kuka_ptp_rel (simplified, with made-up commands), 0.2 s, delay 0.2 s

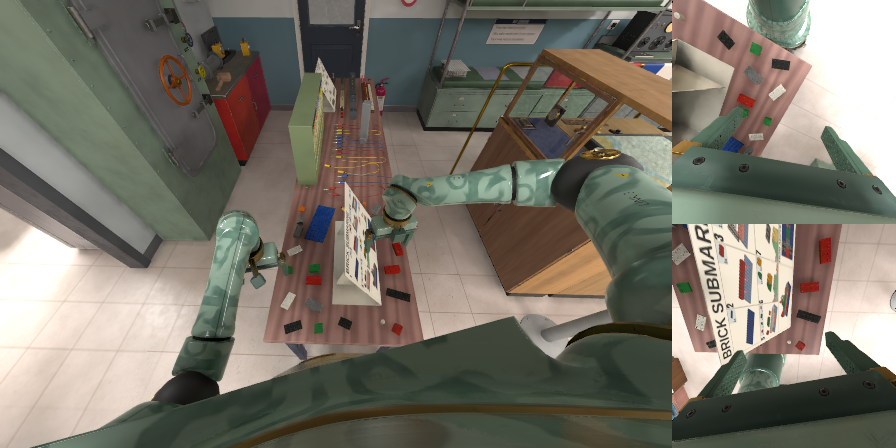R joints 73 46 -106 98 -128 76 -144, 406 -248 325, 0 0 -100, 0 -100 0, 110. L joints 15 -4 -18 94 57 -142 75, 395 116 313, 0 0 -100, 0 100 0, 110. Torso joints 660. Base. Camera 86 -19 891, 60 -14 -79, -23 -97 0

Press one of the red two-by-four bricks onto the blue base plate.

R: PTP_REL {A1 -0.01, A2 -0.05, A3 0.01, A4 -0.13, A5 0.07, A6 -0.01, A7 -0.08}
L: PTP_REL {A1 0.08, A2 0.01, A3 -0.01, A4 -0.12, A5 -0.01, A6 0.07, A7 -0.03}
SET_base({forward 1.2, left -1.5, turn_left 0.23})
